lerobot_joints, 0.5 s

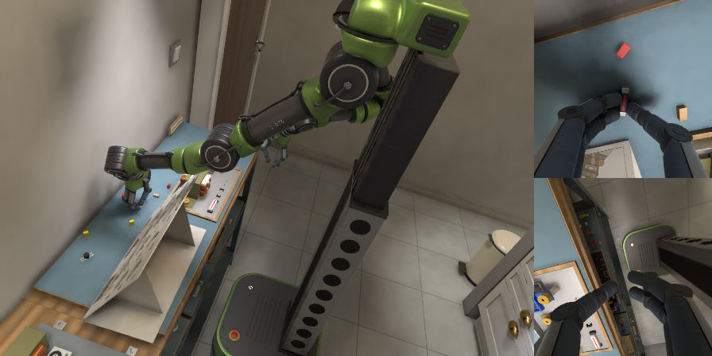R joints -36 -47 133 -32 -59 -124, 221 -181 143, 0 0 -100, -99 16 0, 13, tips 0 -15 145, 12 14 147, -12 14 147. L joints 0 34 34 38 -85 61, 601 155 38, -1 0 -100, -33 -94 0, 5, tips 0 12 145, 12 -10 146, -12 -10 147. Torso joints 832. Base. Camera 132 1035 1021, 6 -78 -62, -95 -24 21
{"right_j1.pos": -36.3, "right_j2.pos": -47.5, "right_j3.pos": 132.7, "right_j4.pos": -32.3, "right_j5.pos": -59.0, "right_j6.pos": -124.1, "right_grip.pos": 10, "right_thumb_x.pos": 0.0, "right_thumb_y.pos": -15.5, "right_thumb_z.pos": 145.4, "right_index_x.pos": 11.5, "right_index_y.pos": 14.3, "right_index_z.pos": 146.6, "right_middle_x.pos": -11.5, "right_middle_y.pos": 14.3, "right_middle_z.pos": 146.7, "left_j1.pos": 0.1, "left_j2.pos": 34.1, "left_j3.pos": 33.7, "left_j4.pos": 37.5, "left_j5.pos": -85.1, "left_j6.pos": 61.2, "left_grip.pos": 4, "left_thumb_x.pos": 0.0, "left_thumb_y.pos": 12.1, "left_thumb_z.pos": 145.2, "left_index_x.pos": 11.5, "left_index_y.pos": -10.1, "left_index_z.pos": 146.5, "left_middle_x.pos": -11.5, "left_middle_y.pos": -10.3, "left_middle_z.pos": 146.6, "t1.pos": 832.4, "forward.pos": 0.0, "left.pos": 0.0, "turn_left.pos": 0.0}

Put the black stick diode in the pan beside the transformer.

{"right_j1.pos": -36.4, "right_j2.pos": -47.6, "right_j3.pos": 132.7, "right_j4.pos": -32.4, "right_j5.pos": -59.0, "right_j6.pos": -124.0, "right_grip.pos": 10, "right_thumb_x.pos": 0.0, "right_thumb_y.pos": -15.4, "right_thumb_z.pos": 145.6, "right_index_x.pos": 11.5, "right_index_y.pos": 14.7, "right_index_z.pos": 146.7, "right_middle_x.pos": -11.5, "right_middle_y.pos": 14.6, "right_middle_z.pos": 146.9, "left_j1.pos": -0.5, "left_j2.pos": 24.8, "left_j3.pos": 60.2, "left_j4.pos": 35.0, "left_j5.pos": -99.9, "left_j6.pos": 59.8, "left_grip.pos": 0, "left_thumb_x.pos": 0.0, "left_thumb_y.pos": 7.2, "left_thumb_z.pos": 143.3, "left_index_x.pos": 11.5, "left_index_y.pos": -6.8, "left_index_z.pos": 145.2, "left_middle_x.pos": -11.5, "left_middle_y.pos": -7.1, "left_middle_z.pos": 145.4, "t1.pos": 832.5, "forward.pos": -0.1, "left.pos": 0.0, "turn_left.pos": 0.0}
